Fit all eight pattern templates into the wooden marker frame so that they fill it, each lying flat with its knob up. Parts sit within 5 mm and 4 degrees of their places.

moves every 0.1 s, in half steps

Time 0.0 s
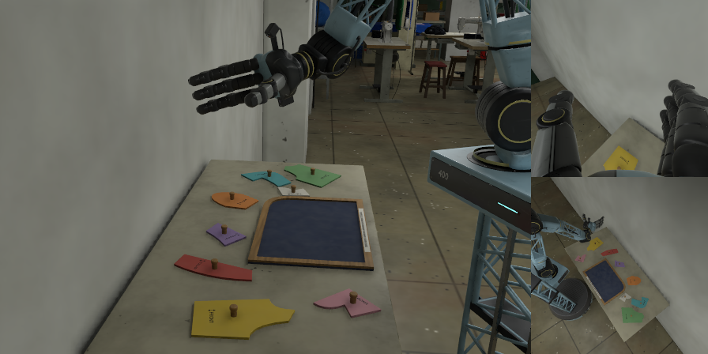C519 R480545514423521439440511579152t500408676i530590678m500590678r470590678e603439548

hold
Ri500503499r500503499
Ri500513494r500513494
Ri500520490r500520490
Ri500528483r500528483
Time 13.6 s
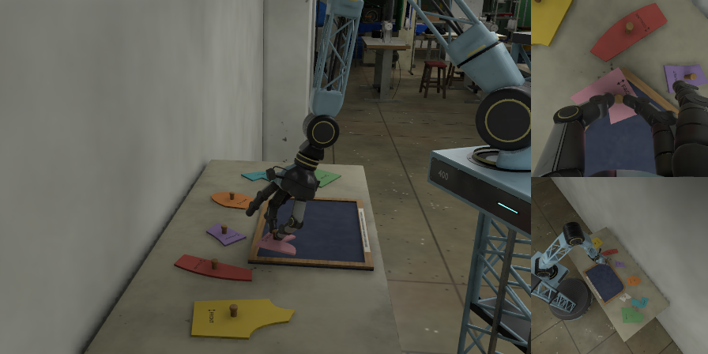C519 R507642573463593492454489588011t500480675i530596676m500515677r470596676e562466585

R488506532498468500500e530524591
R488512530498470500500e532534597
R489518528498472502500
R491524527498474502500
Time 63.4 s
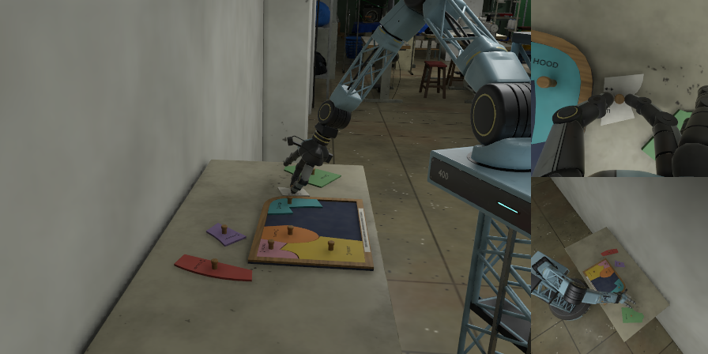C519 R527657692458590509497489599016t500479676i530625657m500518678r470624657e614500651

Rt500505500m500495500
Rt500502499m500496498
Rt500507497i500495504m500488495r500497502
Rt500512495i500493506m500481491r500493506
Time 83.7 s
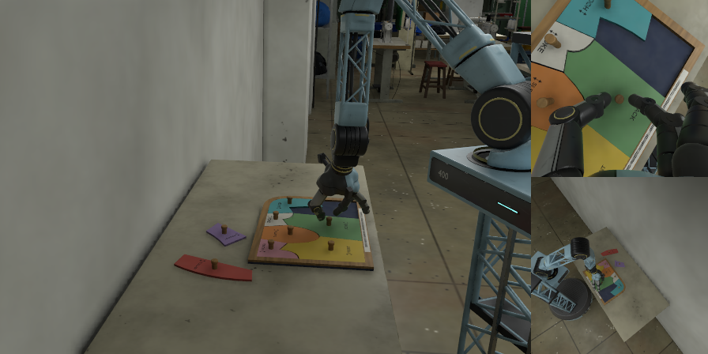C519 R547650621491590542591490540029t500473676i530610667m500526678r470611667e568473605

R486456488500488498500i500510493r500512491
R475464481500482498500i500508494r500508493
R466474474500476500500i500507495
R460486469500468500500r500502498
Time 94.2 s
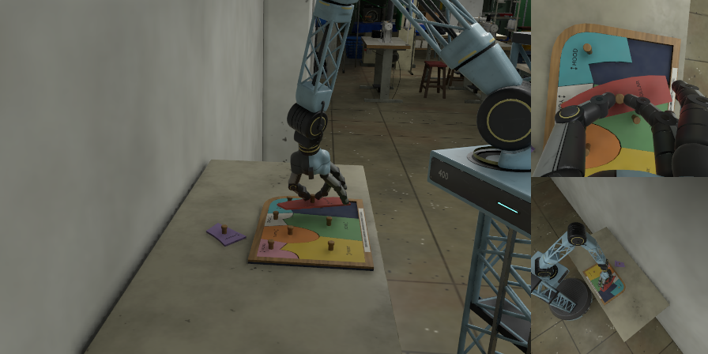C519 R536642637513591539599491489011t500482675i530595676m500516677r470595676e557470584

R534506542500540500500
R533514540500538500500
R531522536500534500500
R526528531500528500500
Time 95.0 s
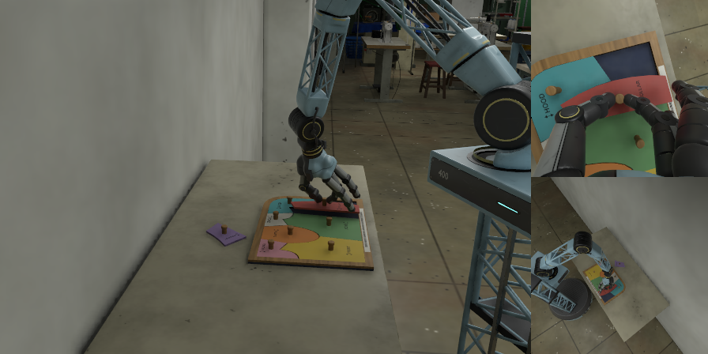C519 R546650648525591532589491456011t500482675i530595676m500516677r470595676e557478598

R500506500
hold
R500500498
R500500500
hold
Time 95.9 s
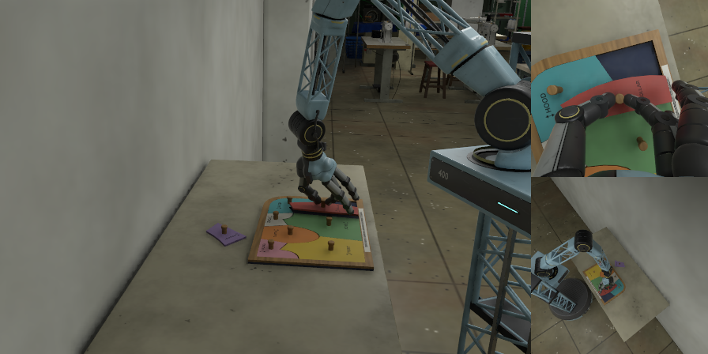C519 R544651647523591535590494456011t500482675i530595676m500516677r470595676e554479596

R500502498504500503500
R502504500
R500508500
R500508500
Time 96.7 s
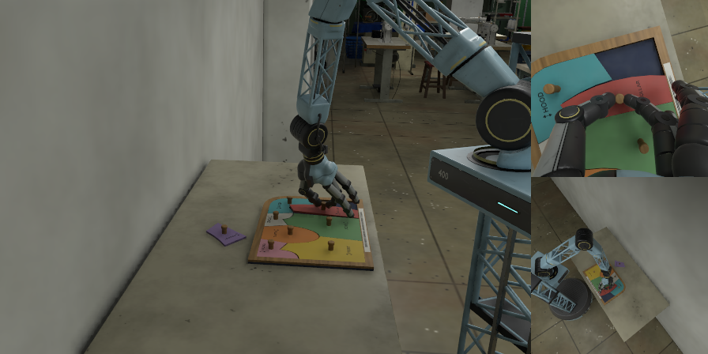C519 R545653647522591536590496456011t500482675i530595676m500516677r470595676e550480593

R503502496498500498500
R502504498
R502506500496500497500
R500506500496500497500
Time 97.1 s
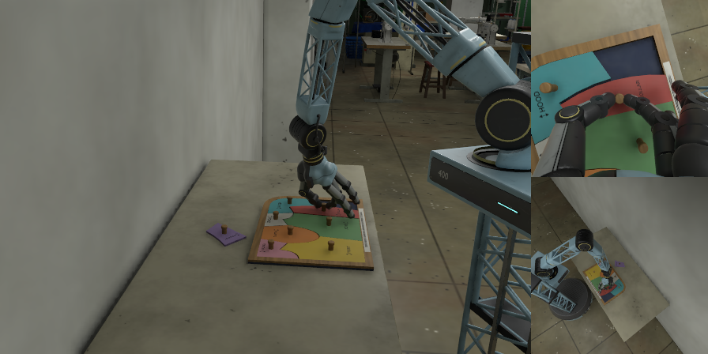C519 R545654646524591534590493456011t500481675i530595676m500516677r470595676e551481594

R500508502496500497500
hold
R500502500
hold
hold
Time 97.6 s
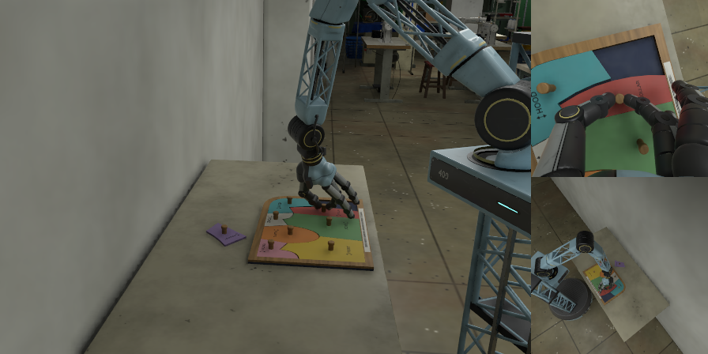C519 R545654646525591533590492456011t500482675i530595676m500516677r470595676e552482597

Rt500507497m500490496
R500500500t500499500m500499500
Rm500501500
hold
R500498500t500499500m500501500
R500496502
R500492502t500495500i500502499m500505500r500502499
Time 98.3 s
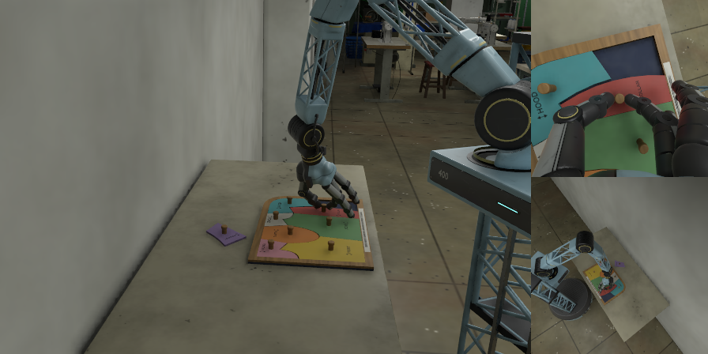C519 R545654647525591533589492456016t500479676i530595676m500518678r470595676e553481597

R500486500t500492500i500514492m500507500r500515492
R500474498t500494500i500520489m500506500r500517491
R498462498i500518489r500516490
R487456494500496500500i500513491r500515489
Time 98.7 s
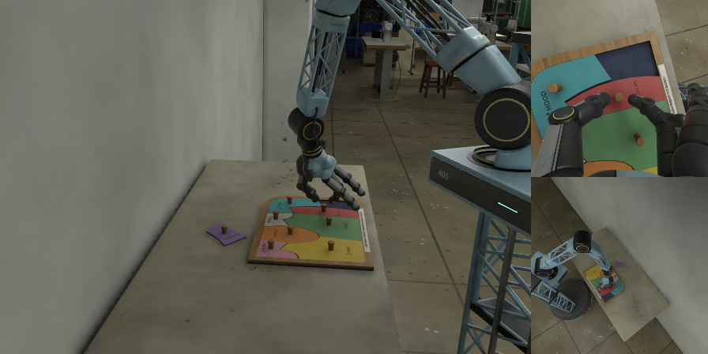C519 R545648646524591533590492456029t500473676i530614665m500525678r470613666e556477597

R474458485498490500500i500511492r500513490
R455466476500484498500i500508494
R437476468500478498500i500505496
R418488456500472500500
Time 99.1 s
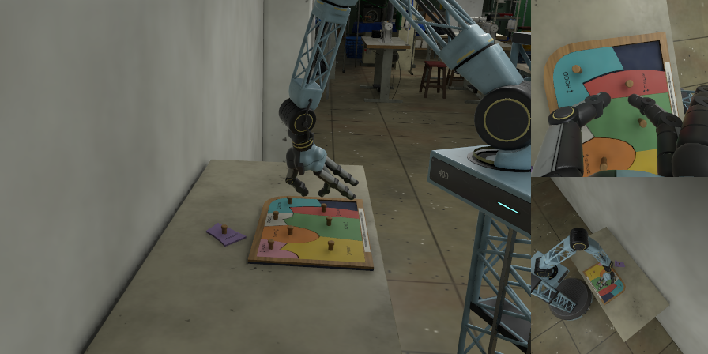C519 R534641641521591535595491469029t500473676i530623659m500525678r470624658e559472593

R405498450500470500500i500502498r500501499
R400502446500468500500
R398502446500466500500
R399498448500466500500i500503497
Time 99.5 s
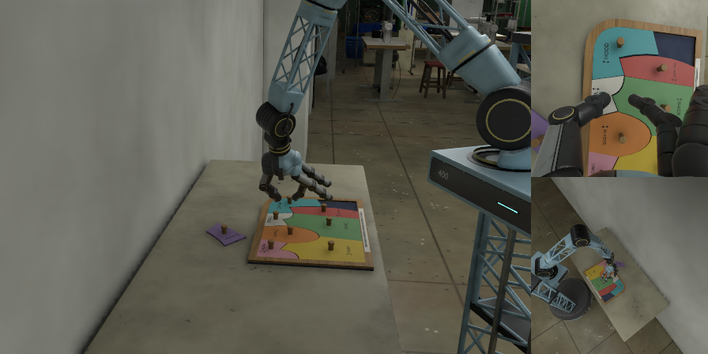C519 R513641630512591539599490492029t500473676i530622659m500525678r470624657e553474587

R401498448500466500500
R401500448500466500500
R401500448500466502500
R400500446500466502500
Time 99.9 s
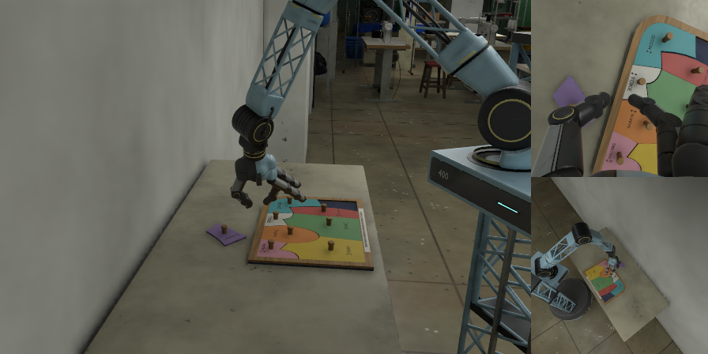C519 R492641618503591541598489516029t500473676i530622659m500525678r470624657e547478582

R403502448500466502500
R414506455500470500500
R429510463500476502500
R448512472500482502500
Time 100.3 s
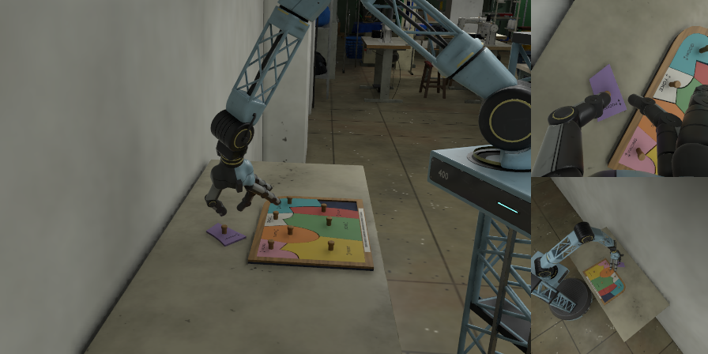C519 R474643609495591541593489535029t500473676i530622659m500525678r470624657e542483580

R463510480500488502500
R483510490500494502500
R494510499
R500506502
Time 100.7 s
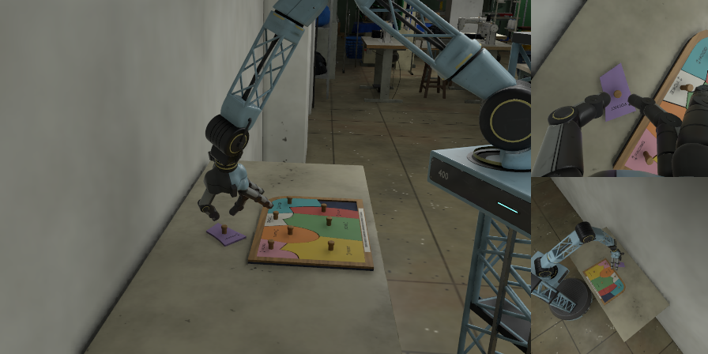C519 R471645607493591541591489539029t500473676i530622659m500525678r470624657e539485578

hold
R500502500500500500500
hold
R500500500
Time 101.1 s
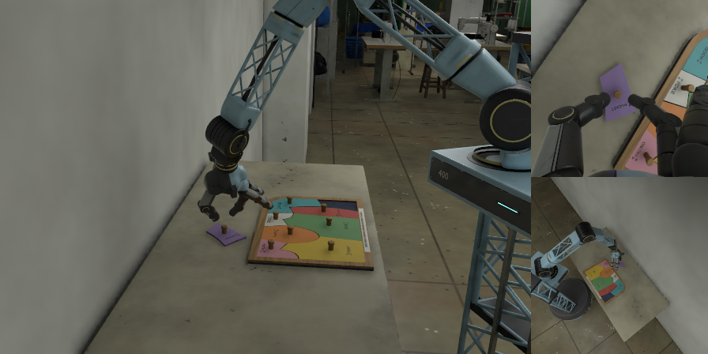C519 R471645608493591541591489539029t500473676i530622659m500525678r470624657e539486579

hold
hold
hold
R498510500
R498522502
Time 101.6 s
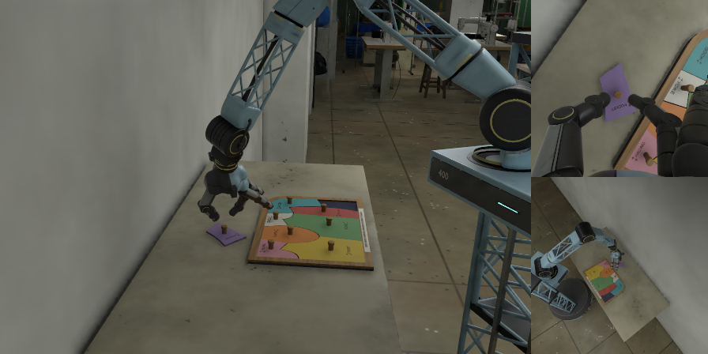C519 R471646608493591541591489539029t500473676i530622659m500525678r470624657e539486579

R499532504
R501534504
R502530504
R502526504
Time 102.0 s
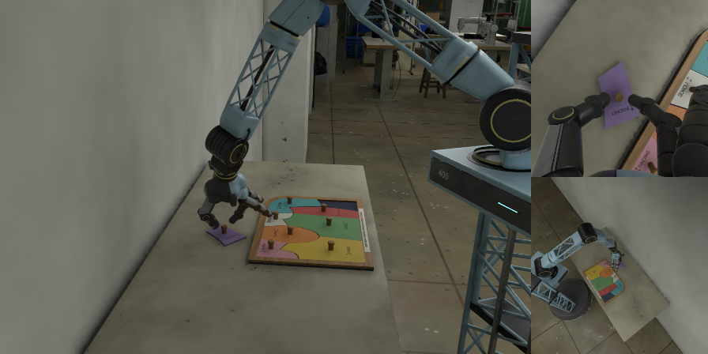C519 R471652608493591541591489539029t500473676i530622659m500525678r470624657e535491579

R501520504
R500512502
R500504500
hold
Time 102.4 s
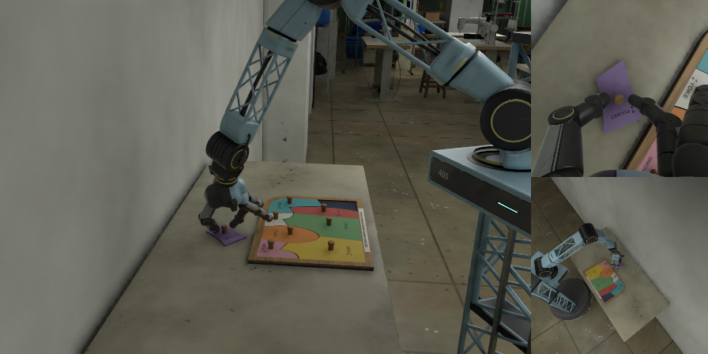C519 R471655609493591541591489539029t500473676i530622659m500525678r470624657e534493579

R500500500
Rt500503500i500502498m500497500
Rt500504500m500495500
Rt500504500
Rt500504500i500503497m500495500
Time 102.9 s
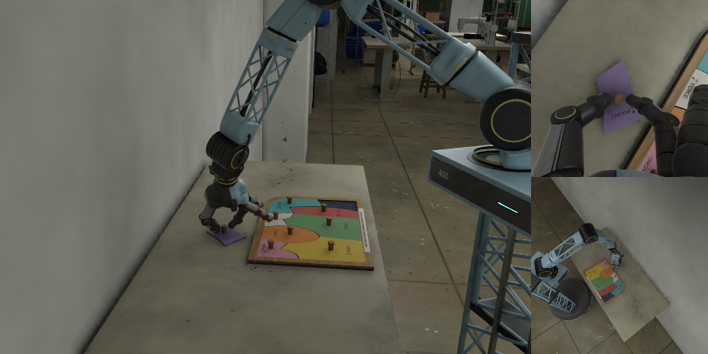C519 R471656609493591541591489539021t500476676i530621660m500521678r470624657e534493579

Rt500504500m500495500
Rt500504500m500495500
Rt500504500m500495500
Rt500501500m500499500
Rt500505498i500502498m500491496r500497503
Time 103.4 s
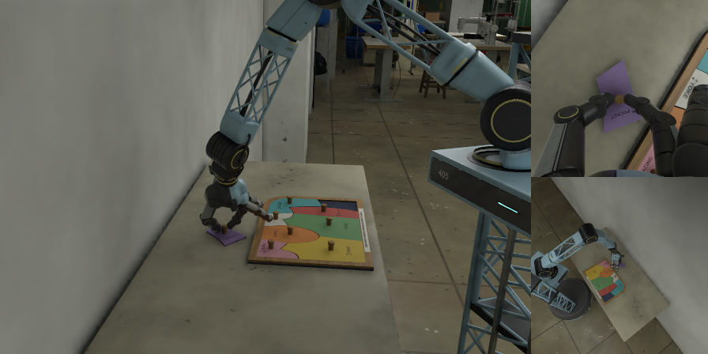C519 R471655609493591541591489539014t500479676i530621661m500517679r470624657e534493579

Rt500510496i500498501m500483493r500493506
Rt500513494i500495504m500479490r500493506
Rt500513495i500494505m500480491r500492506
Rt500514495i500495504m500480491r500492506
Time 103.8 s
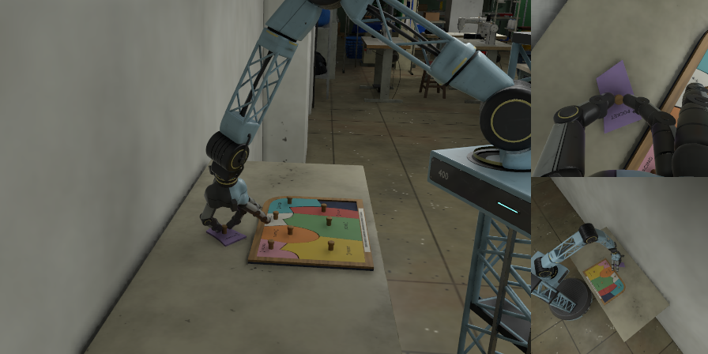C519 R471656609493591541591489539011t500480675i530613667m500515677r470616664e534493579

Rt500513495i500496503r500492506
Rr500492505
Ri500498501r500492505
Rr500492505
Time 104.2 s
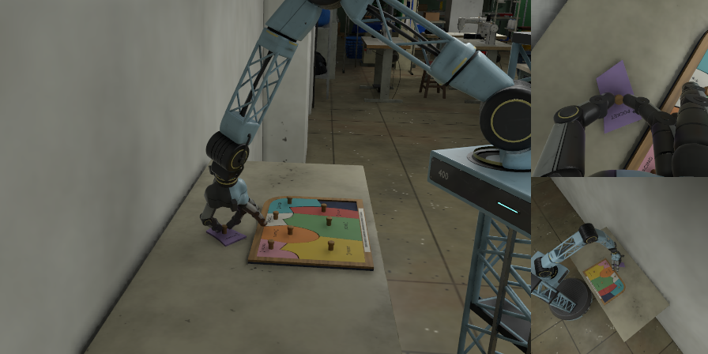C519 R471656609493591541591489539011t500480675i530608670m500515677r470606671e534493579

R500496500i500499500r500492504
R500486500i500496502r500494503
R506474503500498500500i500494503r500496502
R520464512500494500500i500493504r500496502
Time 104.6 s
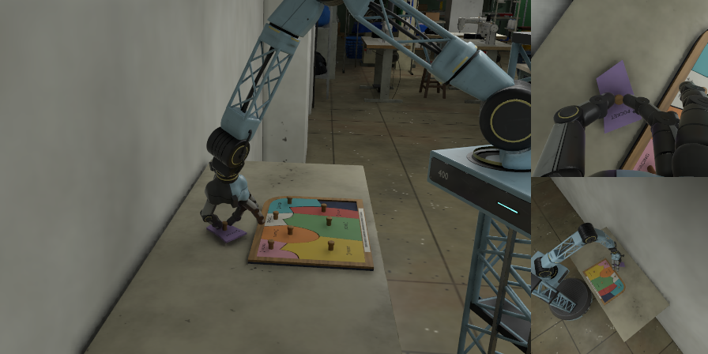C519 R471653609493591541591489540011t500480675i530605672m500515677r470599674e535491579

R537456521500492500500i500494503e536454501
R552454532500488500500i500495503e547444502
R570460540498486500500e551444506
R585470550498482500500i500497501r500498500e551446506
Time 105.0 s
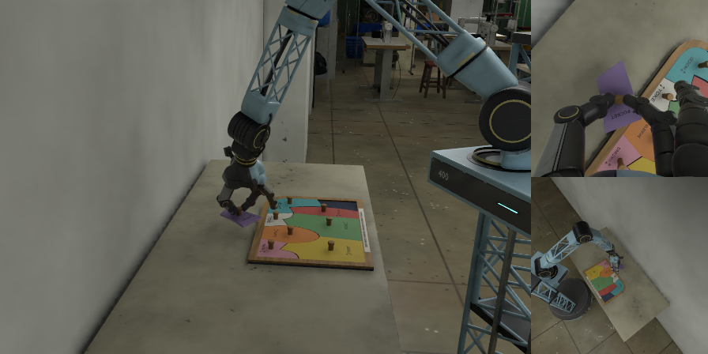C519 R481644615489591540588490547011t500480675i530598675m500515677r470596676e544480579

R587482551500482500500e543456505
R578492544500484500500e528470498
R570498540500486500500i500498500e517480494
R565500538500486500500e521484507
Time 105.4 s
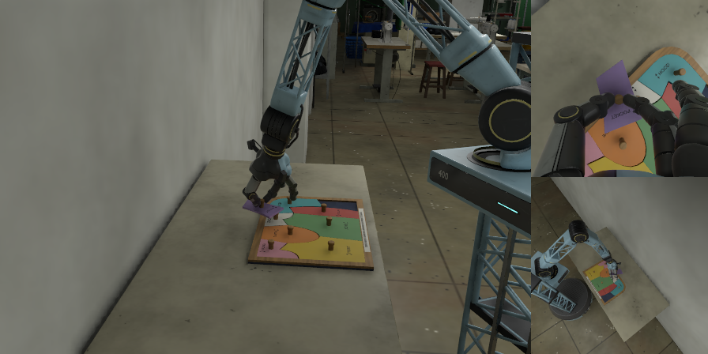C519 R499642626483591538580490559011t500480675i530595676m500515677r470594676e551473579

R563498536500488500500e535486538
R563500536500488500500e546488559
R563500536500486500500e548488560
R565500538500484502500e550488558
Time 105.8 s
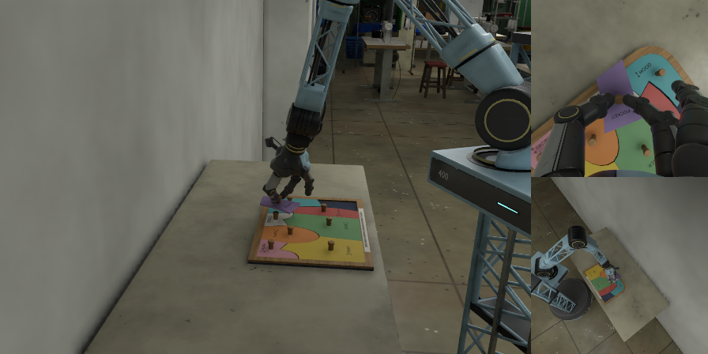C519 R511642633480591537575490565011t500480675i530594676m500515677r470594676e559470589

R568498540500486502500e556488557
R574498543498484502500e562490561
R579498548498482500500e568490562
R583498548500482500500e573492563
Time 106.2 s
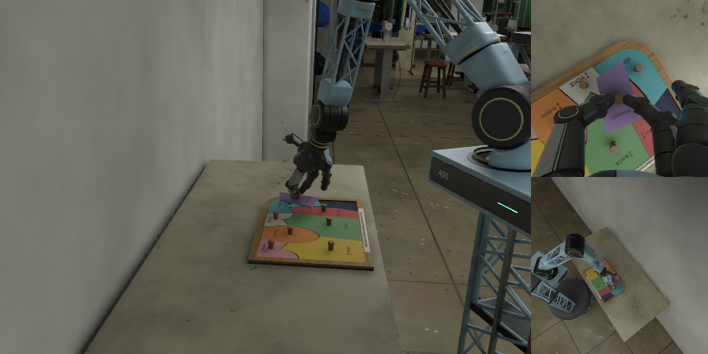C519 R528642643475591533566491575011t500480675i530594676m500515677r470594676e571468601

R585500550500482502500e578494561
R585502552498482502500e580498560
R587508551498480502500e578504561
R583514550500480502500e577510563
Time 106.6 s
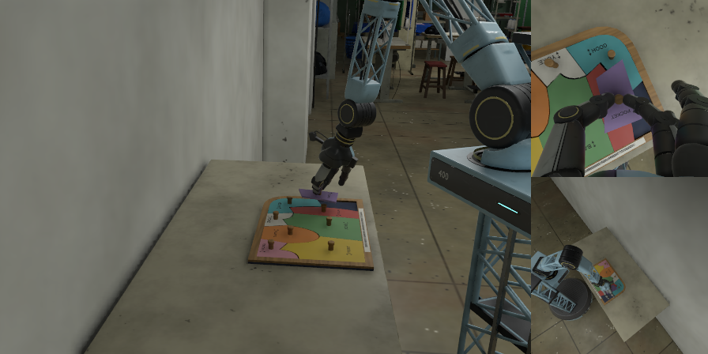C519 R547643654470591530555491583011t500480675i530594676m500515677r470594676e587468614

R576522545500482500500e575520565
R565526538498486500500e572524561
R548524528498490500500
R531518518500494502500
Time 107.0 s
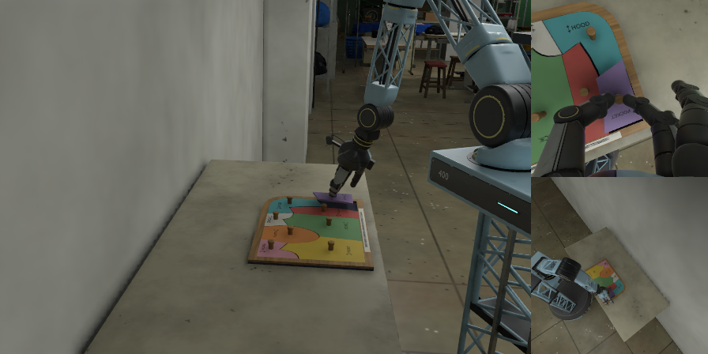C519 R559648661467591526547492588011t500480675i530594676m500515677r470594676e601472626

R515512508
R506510503
R500506500
hold
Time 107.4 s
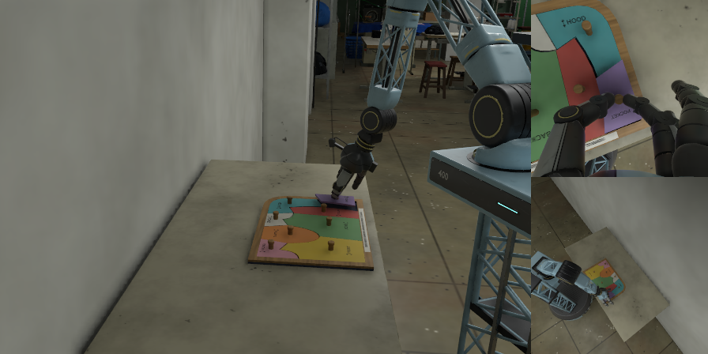C519 R560650662467591526546492588011t500480675i530594676m500515677r470594676e603474629

hold
R502500500
R506504499496500501500
R512508498492502503500
R510506501493502505500
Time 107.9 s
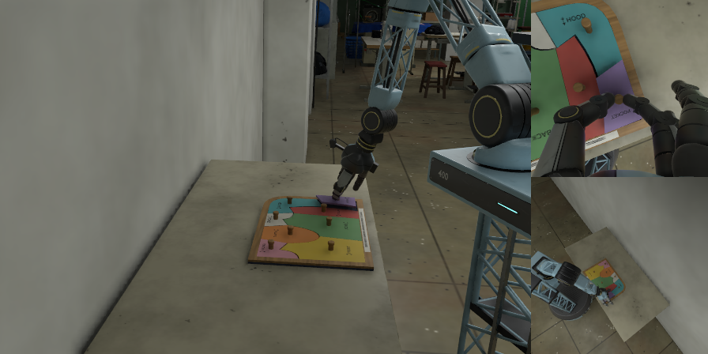C519 R561651662466591524547494588011t500480675i530594676m500515677r470594676e606475631

R506506501495500505500
R500506500
R500510500
R500508500
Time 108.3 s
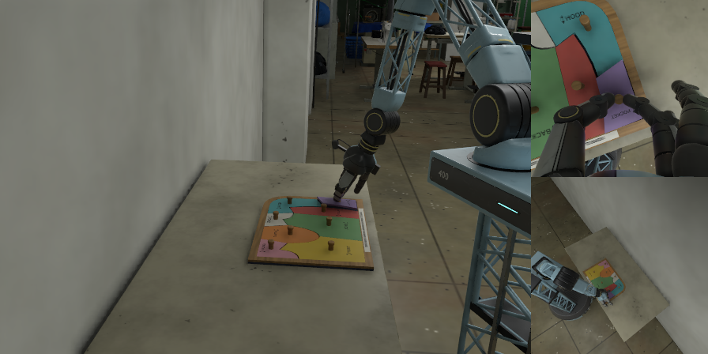C519 R562653662464591522547497588011t500480675i530594676m500515677r470594676e610477634

R500506500
R502502502
R504502503
R506502503
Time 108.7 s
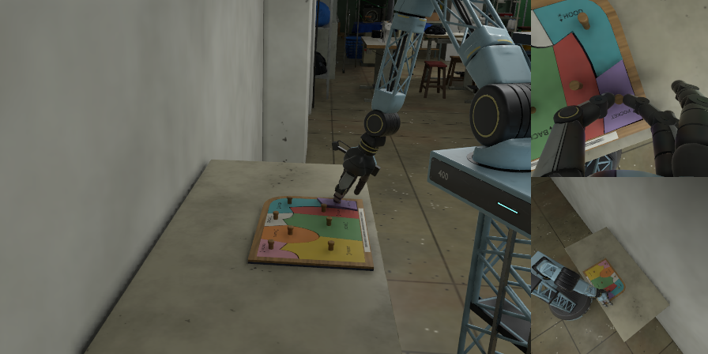C519 R562654662464591522547497588011t500480675i530594676m500515677r470594676e611478635

R504502503502500498500
R502504500503500496500
R500506498505500493500
R500508498507500491500
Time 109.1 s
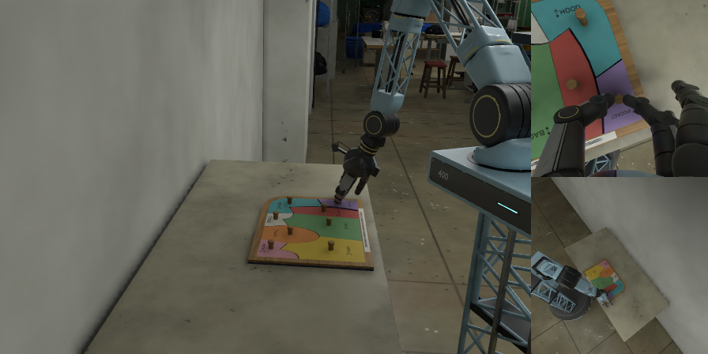C519 R562654662467591524547494588011t500480675i530594676m500515677r470594676e606478634

R500506498
R500504498503502496500
hold
hold
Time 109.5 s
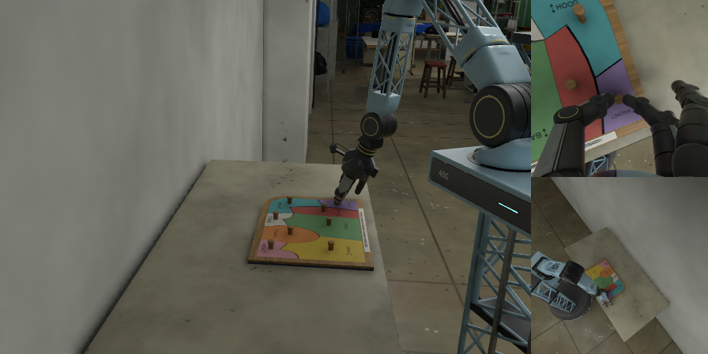C519 R562655662470592526547490588011t500480675i530594676m500515677r470594676e599478631

hold
Rt500507498m500490497
R500502500t500501500m500499500
Rt500499500m500501500
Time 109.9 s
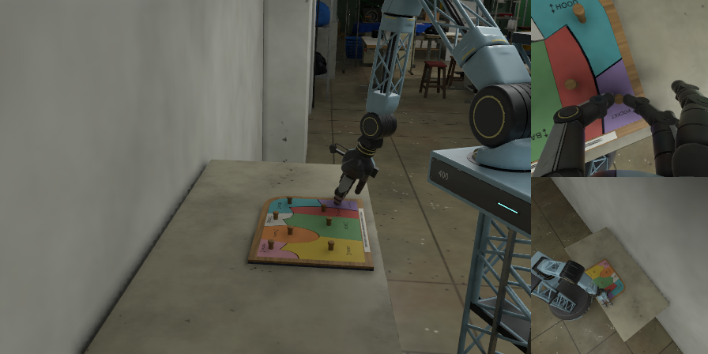C519 R562655662470592526547490588013t500480675i530594676m500516678r470594676e599478631

hold
R500500500t500499500
R500496500t500499500i500502499m500501500r500502499
R500488500t500495500i500506498m500506500r500506498
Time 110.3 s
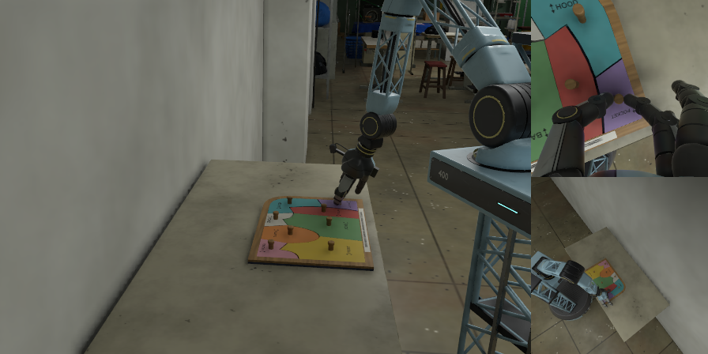C519 R562655662470592526547490588016t500478676i530594676m500517678r470595676e599477630

R500476500t500492500i500517491m500509500r500515492
R502454500t500494500i500520489m500507500r500517491
R502432498t500499500i500519488m500502500r500516490
R506416487t500498500i500514490m500503500r500514490
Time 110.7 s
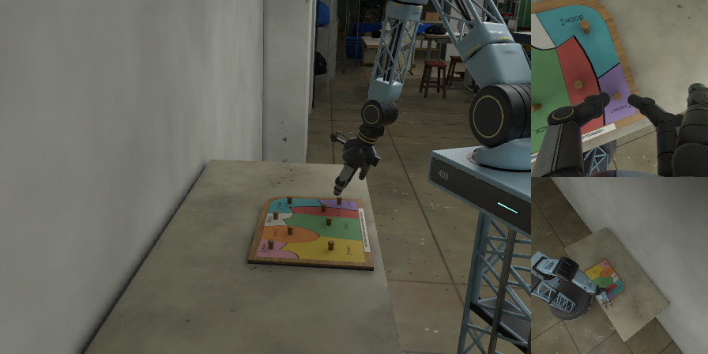C519 R563643662470592527547490587029t500472676i530618663m500525678r470614665e603470625

R515412474500498500500t500495500i500508493m500506500r500511491
R527416458t500491500i500505496m500509500r500508493
R534424447t500489500i500503497m500511500r500505496
R528442450t500488500m500512500
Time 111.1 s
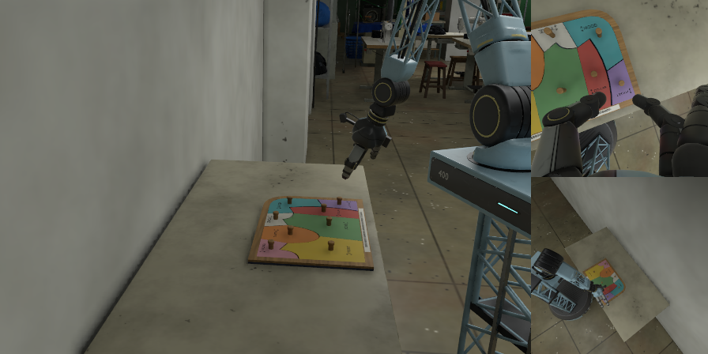C519 R568626653470591527547490588048t500463676i530623658m500535678r470624657e614455609

R520460463t500487500m500512500
R510482483t500489500m500510500
Rt500493500
hold
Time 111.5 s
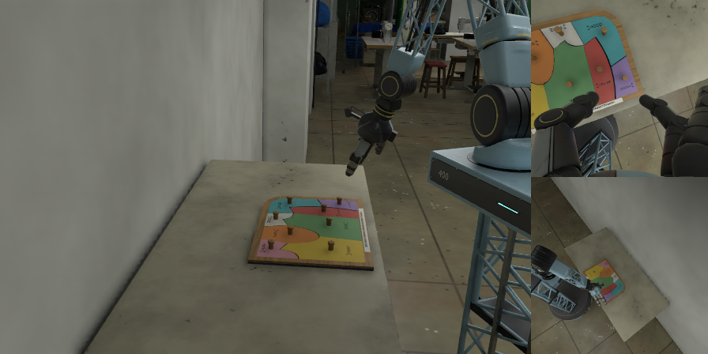C519 R570623649470592526547490588070t500452676i530625657m500546678r470625657e619451602

hold
hold
hold
hold
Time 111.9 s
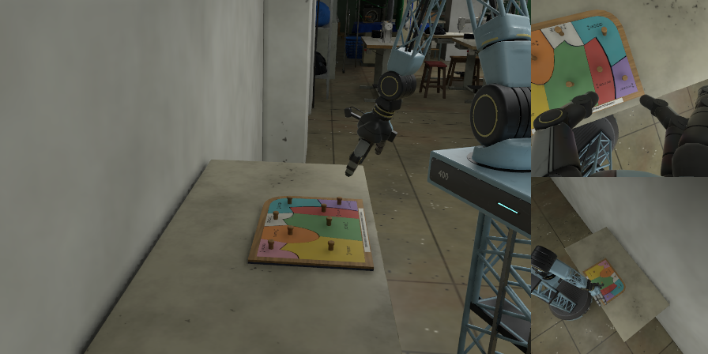C519 R570623649470592526547490588071t500452676i530625657m500546678r470625657e619451603

hold
hold
hold
hold
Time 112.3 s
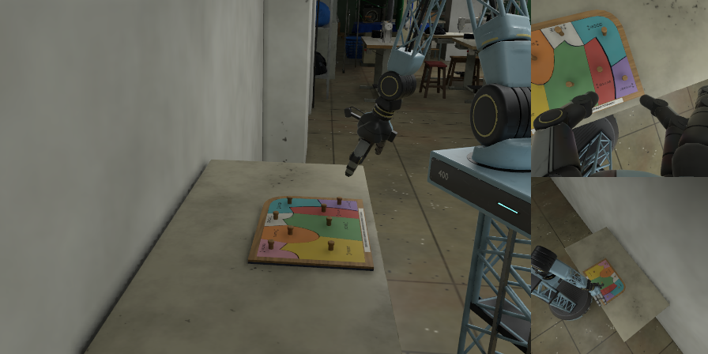C519 R570623649470592526547490588071t500452676i530625657m500546678r470625657e619451603

hold
hold
hold
hold
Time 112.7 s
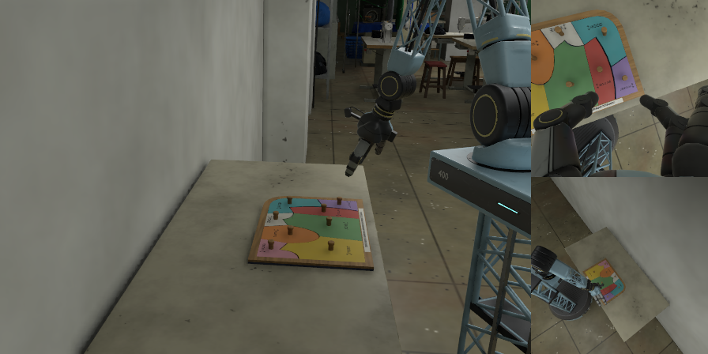C519 R570623649470592526547490588071t500452676i530625657m500546678r470625657e619451603

done
